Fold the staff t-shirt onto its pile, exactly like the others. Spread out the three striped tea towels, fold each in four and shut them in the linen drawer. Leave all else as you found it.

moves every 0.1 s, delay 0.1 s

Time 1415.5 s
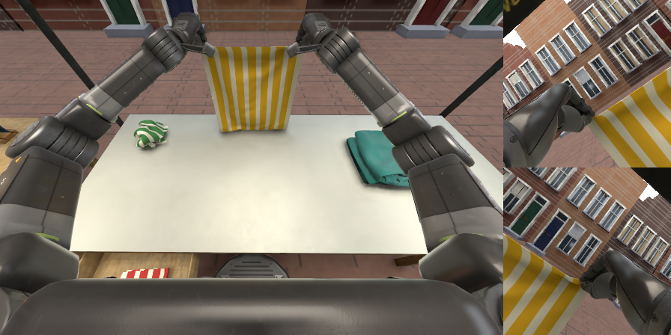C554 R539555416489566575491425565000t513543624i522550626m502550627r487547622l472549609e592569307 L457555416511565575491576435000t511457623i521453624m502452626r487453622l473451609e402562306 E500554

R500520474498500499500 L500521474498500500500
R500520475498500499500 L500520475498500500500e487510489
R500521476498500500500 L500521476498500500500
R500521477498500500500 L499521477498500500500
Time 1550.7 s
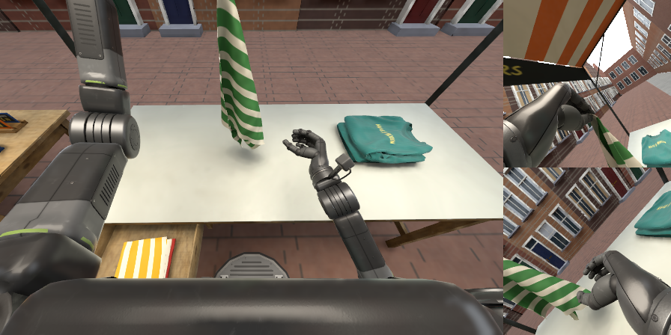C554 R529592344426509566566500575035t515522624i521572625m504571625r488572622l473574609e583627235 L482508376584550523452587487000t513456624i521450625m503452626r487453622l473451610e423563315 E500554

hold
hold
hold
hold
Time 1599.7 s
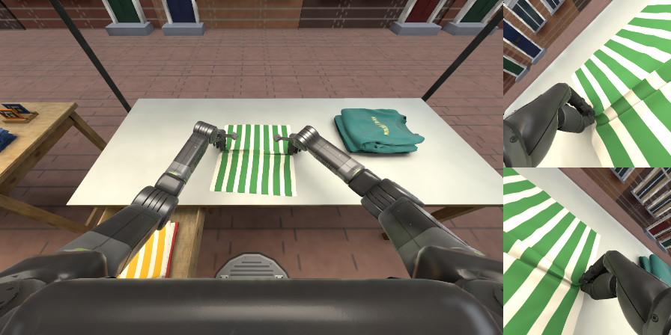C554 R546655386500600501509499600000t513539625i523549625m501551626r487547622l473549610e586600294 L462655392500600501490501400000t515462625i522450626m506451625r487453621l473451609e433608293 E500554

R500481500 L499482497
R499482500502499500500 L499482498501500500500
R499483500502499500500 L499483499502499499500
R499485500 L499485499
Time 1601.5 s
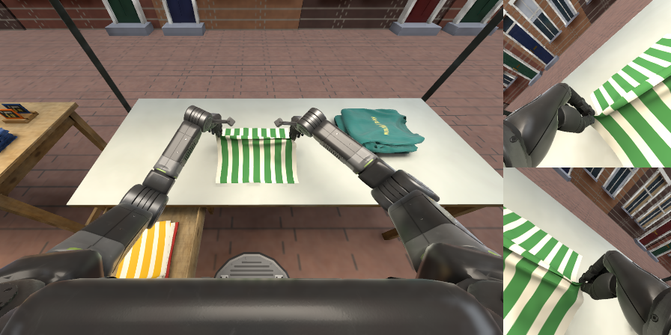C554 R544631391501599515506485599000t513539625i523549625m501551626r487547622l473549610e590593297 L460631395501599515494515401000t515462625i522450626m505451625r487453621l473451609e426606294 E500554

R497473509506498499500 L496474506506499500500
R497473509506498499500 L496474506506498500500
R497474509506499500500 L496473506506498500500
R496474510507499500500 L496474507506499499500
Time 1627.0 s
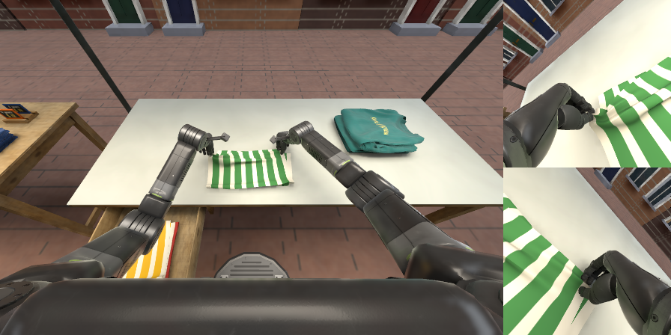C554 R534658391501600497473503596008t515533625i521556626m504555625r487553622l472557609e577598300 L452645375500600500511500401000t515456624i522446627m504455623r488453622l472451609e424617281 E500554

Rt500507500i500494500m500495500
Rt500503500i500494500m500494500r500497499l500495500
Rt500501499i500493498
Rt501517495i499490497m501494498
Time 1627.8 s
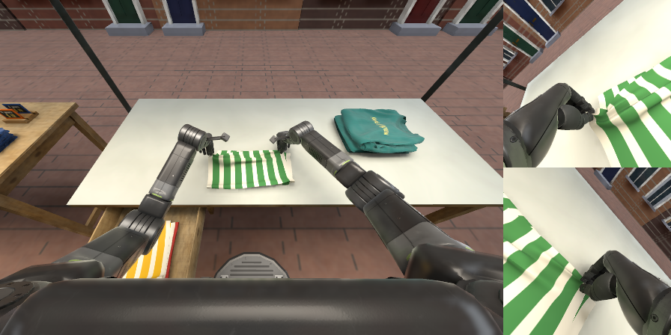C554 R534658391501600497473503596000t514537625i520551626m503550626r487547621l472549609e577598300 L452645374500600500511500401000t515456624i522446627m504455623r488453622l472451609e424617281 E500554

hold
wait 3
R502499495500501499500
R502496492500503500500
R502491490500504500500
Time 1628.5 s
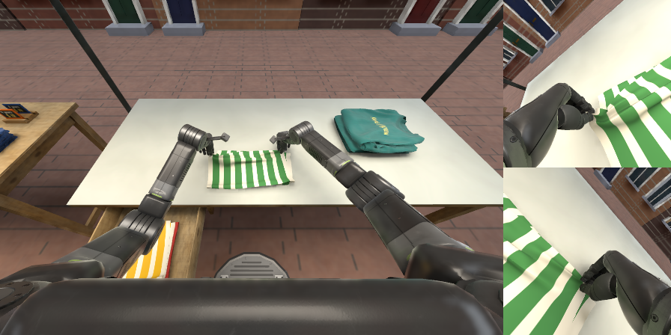C554 R535657389501600497474503597000t514538625i520552626m503550626r487547621l472549609e578599298 L452645374500600500511500401000t515456624i522446627m504455623r488453622l472451609e424617280 E500554

R502487490501504500500
R502485489501505500500e513499495
R502486489501505500500
R502486489501505500500
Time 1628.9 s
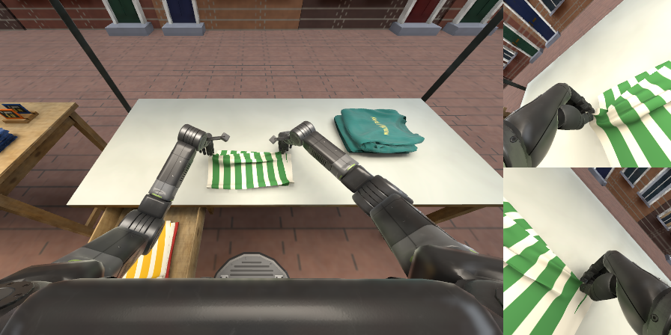C554 R535653385501600498481502598000t514538625i520552626m503550626r487547621l472549609e583599296 L452645374500600500511500401000t515456624i522446627m504455623r488453622l472451609e424617280 E500554

R502486488501504500500
R502486488500504500500
R501486489500504500500
R500489491501504501500
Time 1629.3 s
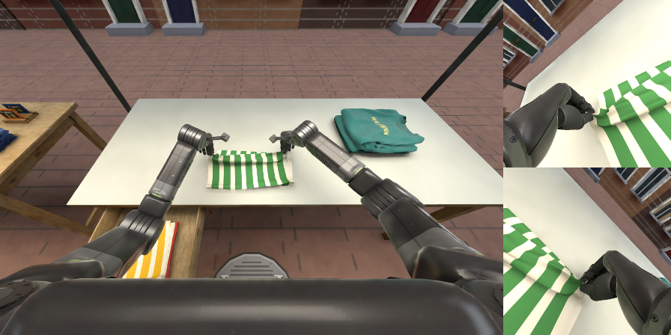C554 R536647381500600499487501599000t514538625i520552626m503550626r487547621l472549609e587600293 L452645374500600500511500401000t515456624i522446627m504455623r488453622l472451609e424617280 E500554

R501492494501503500500
R501495496
hold
hold
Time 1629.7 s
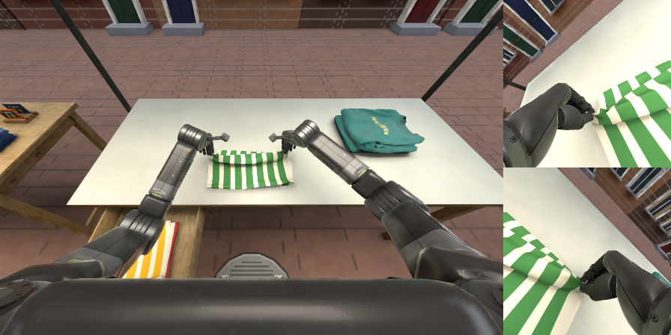C554 R536645379500600500490500600000t514538625i520552626m503550626r487547621l472549609e588600293 L452645374500600500511500401000t515456624i522446627m504455623r488453622l472451609e424617280 E500554

hold
hold
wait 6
R500495495501501501500 L499495497501500500500
R500491490502501501500 L499491494502501500500
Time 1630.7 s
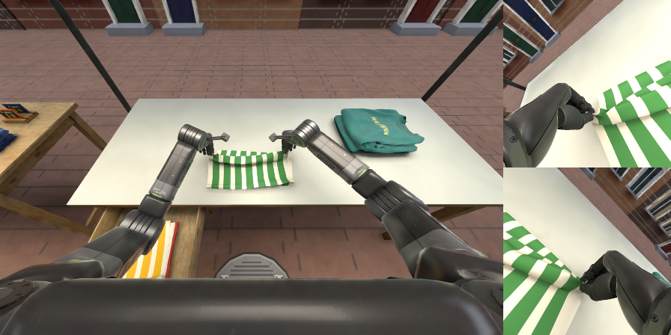C554 R536645379500600500490500600000t514538625i520552626m503550626r487547621l472549609e588600293 L452645374500600500511500401000t515456624i522446627m504455623r488453622l472451609e424617280 E500554

R502488485503501500500 L499488490503501500500
R502485483504501500500 L499486488504501500500
R501484482504502500500 L499484487504501500500
R502484482503502500500 L500484487504502500500
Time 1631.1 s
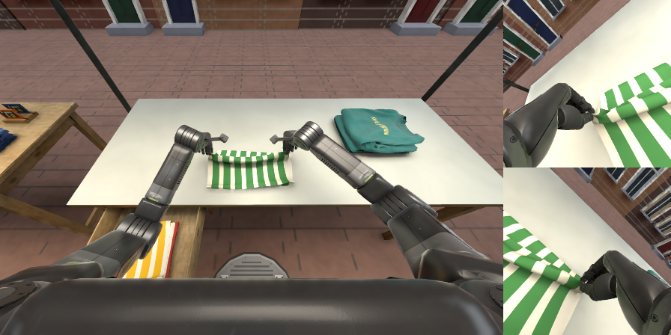C554 R537640374500600504492496600000t514538625i520552626m503550626r487547621l472549609e592601289 L452640371500600504510504401000t515456624i522446627m504455623r488453622l472451609e422618277 E500554

R501484483503501500500 L500484488504502501500
R501484483504501500500 L499484487503501501500
R501484483504501500500 L499484487503501500500
R501484482503501500500 L499484486504501500500
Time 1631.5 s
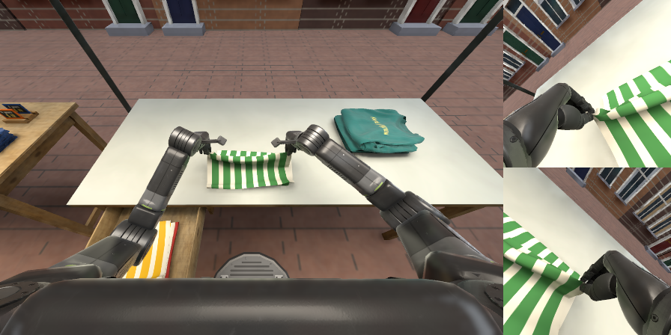C554 R537633367500599511494489599000t514538625i520552626m503550626r487547621l472549609e598601284 L452633366499600510507510401000t515455624i522446627m504455623r488453622l472451609e418620273 E500554

R500484482503501500500e510497494 L500484485504501500500
R500483483503501500500 L500483485503501500500
R500483484503500500500 L500483485503501500500
R500483484503500500500 L500483484503500500500
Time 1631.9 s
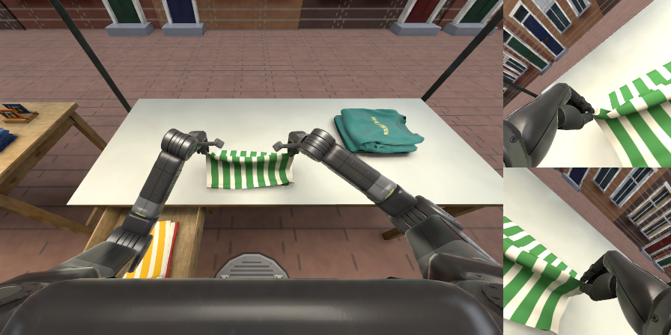C554 R538627361500599515496485599000t514538625i520552626m503550626r487547621l472549609e601600283 L452627361499599515506515401000t514455624i522446627m504455623r488453622l472451609e416620271 E500554

R499483483503500500500 L500483484503500500500
R500483483503500500500 L499483483503500501500
R500483483503500500500 L499483483503500501500
R500483484503500500500 L500483483503500500500
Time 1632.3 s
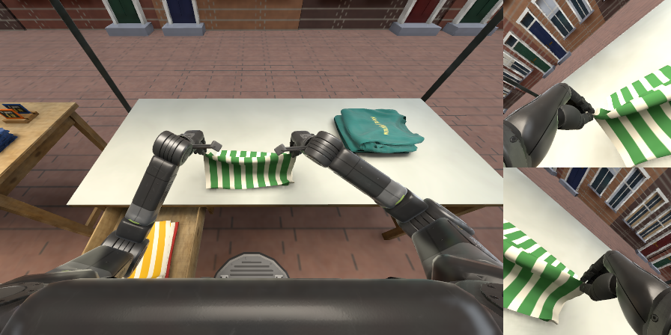C554 R538620353500598520496480598000t514538625i520552626m503550626r487547621l472549609e604599280 L451620354499598520506520402000t514455624i522446627m504455623r488453622l472451609e414621267 E500554

R500482484503500500500 L500483484503500500500
R500482485503500500500 L500483484502500500500
R499483485502500500500 L500482484502500500500
R499483485502500500500 L500482485503500500500
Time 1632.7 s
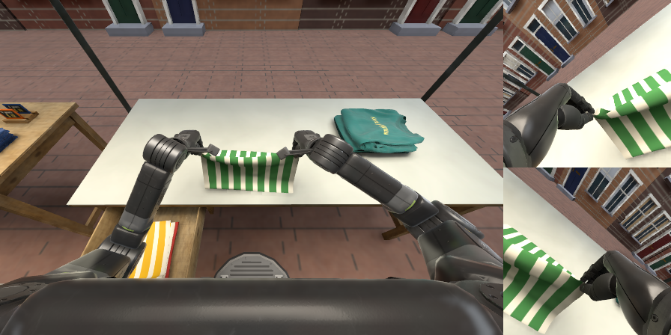C554 R538613348499597524496476597000t514538625i520552626m503550626r487547621l472549609e606599279 L452614348499597523506523403000t514455624i522446627m504455623r488453622l472451609e413621266 E500554

R500482485503500500500 L499483485503500500500
R500482485503500500500e505494500 L499483485502500500500e495497502
R500482485502500500500e505493502 L500482485502500500500
R499483486502500500500 L500482487503500500500
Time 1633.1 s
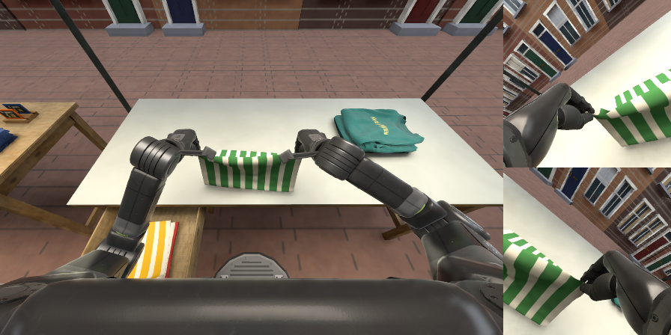C554 R538606342499596528496472596000t514538625i520552626m503550626r487547621l472549609e608597278 L451606342499596527506527404000t514455624i522446627m504455623r488453622l472451609e412621266 E500554

R500486489502500500500 L500486489
R500489492502500500500 L500489492501500500500
L500494495
R500497499
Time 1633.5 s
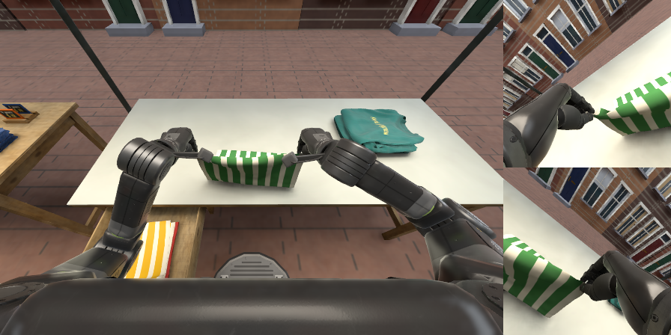C554 R538600337499595531496469595000t514538625i520552626m503550626r487547621l472549609e608595279 L452600338499595530506530405000t514455624i522446627m504455623r488453622l472451609e412620268 E500554

L500499500
hold
hold
hold
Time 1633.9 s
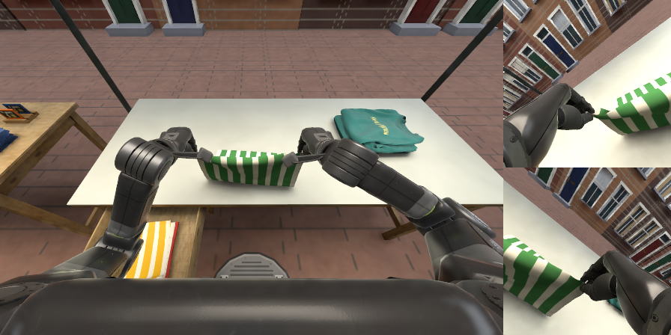C554 R538600337499595531496469595000t514538625i520552626m503550626r487547621l472549609e608595279 L452600337499595530506530405000t514455624i522446627m504455623r488453622l472451609e412620268 E500554

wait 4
R501504497500501500500 L500504500
R502509494500502500500 L501509500500501500500
R502513492499503500500 L502513501500502500500
R503515493499504500500 L502516503500503500500
R503517495499505500500 L502516504499503500500
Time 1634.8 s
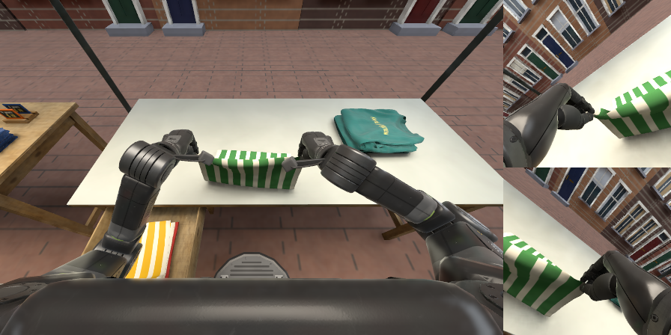C554 R539604335500595530499470595000t515538625i520552626m503550626r487547621l472549609e609598276 L452604338499595530504530405000t514455624i522446627m504455623r488453622l472451609e411621263 E500554

R502516497499504500500 L502516505499502500500
R501515500499503500500 L501515507499501500500
R502514503498502500500 L501514508499501500500
R501513507 L501512510498501500500
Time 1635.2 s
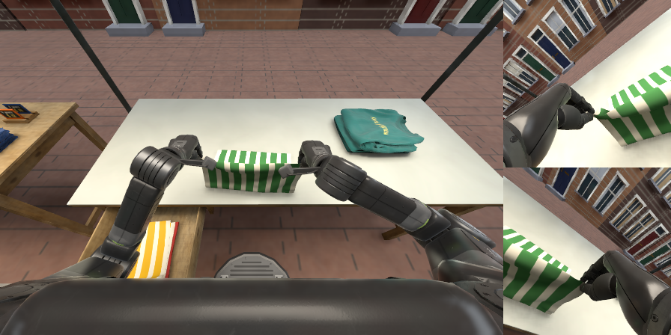C554 R540610334501596529504471596000t515538625i520552626m503550626r487547621l472549609e609600274 L453610340500596529501529404000t514455624i522446627m504455623r488453622l472451609e410622261 E500554

R501511511498500500500 L501512512498500500500
R501511514498500500500 L500512514498500500500
R501511516498500500500 L500511515498500500500
R501511517498500500500 L501511516498500500500
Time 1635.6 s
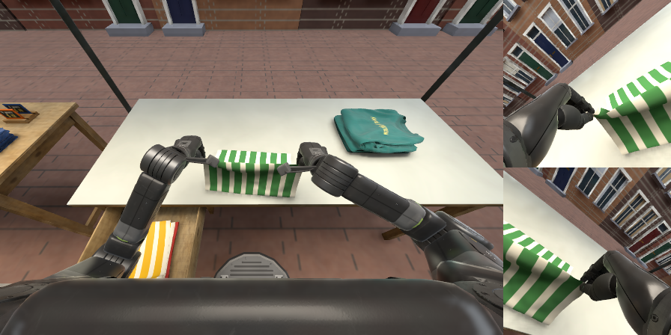C554 R540617339501597526505474597000t515538625i520552626m503550626r487547621l472549609e608601273 L453617345500597525500525403000t514455624i522446627m504455623r488453622l472451609e411622262 E500554

R500511517498500500500e498498505 L501511516
R501511517498500500500 L501511515498500500500
R501511516498500500500 L500511514498500500500
R500512514498500501500 L501512513498500500500
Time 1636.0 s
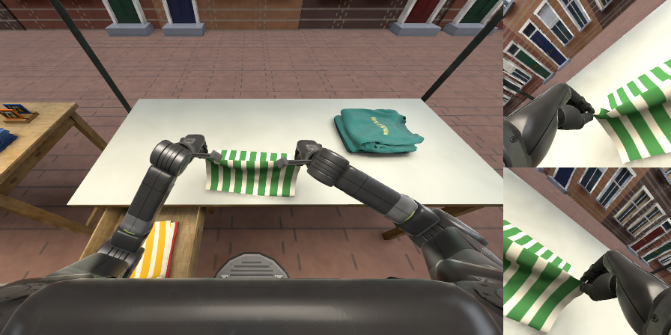C554 R541621345502597523505477597000t515538625i520552626m503550626r487547621l472549609e607601275 L454621351500597523500523403000t514455624i522446627m504455623r488453622l472451609e413622264 E500554

R500512513498500501500 L501512513498500500500
R501512512498500500500 L501512513498500499500
R501512512498500500500 L500512513498500499500
R501512512498500500500 L500512512498500500500
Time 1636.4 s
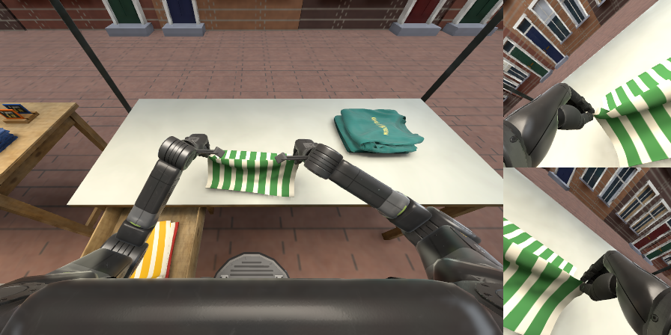C554 R541627352501598519505481598000t515538625i520552626m503550626r487547621l472549609e605602277 L454627358500598519500519402000t514455624i522446627m504455623r488453622l472451609e415621267 E500554

R501512512498500500500 L500512512498500500500
R501512512498500500500 L501512512498500500500
R500512512498500500500 L501512512498500500500
R501512512497500500500 L501512512497500500500
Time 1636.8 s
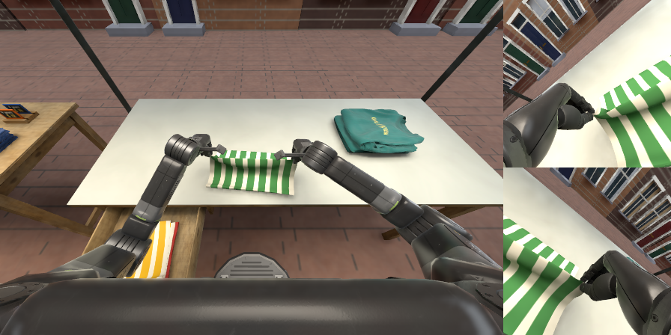C554 R541632356501599516505484599000t515538625i520552626m503550626r487547621l472549609e603602278 L454632362500599516500516401000t514455624i522446627m504455623r488453622l472451609e417621269 E500554

R501512512497500500500 L501512512497500500500
R501512513497500500500 L501512512498500500500
R500512513498500500500 L500512512498500500500
R501512512498500500500 L500512512497500500500
